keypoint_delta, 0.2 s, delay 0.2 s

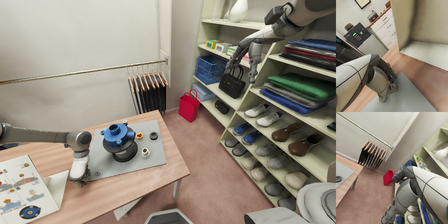R 261 171 400, 0 100 0, -13 0 99, 104, tips 9 -10 133, 25 112 135, 7 113 135, -11 113 131. L -441 671 205, 0 100 0, -3 0 100, 16, tips 16 -34 134, 25 -66 135, 7 -67 136, -11 -43 65. Base. Camera 699, 0 68 73, 100 0 0

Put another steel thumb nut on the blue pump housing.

R500500500500500500500500500 L500481500500500485499499515t500488497i499504499m500508497r500499496 B500500500
